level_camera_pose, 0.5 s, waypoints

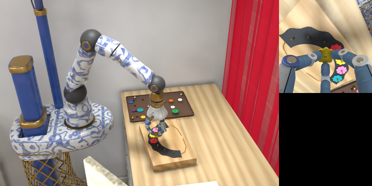R 50 903 1149, 1 100 1, -53 0 85, 21, tips 0 -16 146, 17 10 147, -16 9 147. Base. Camera 1871, -2 52 86, 100 4 0
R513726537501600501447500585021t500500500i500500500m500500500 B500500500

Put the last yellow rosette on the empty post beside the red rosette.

R513726535501600500447500585006t500508496i489494495m512493494
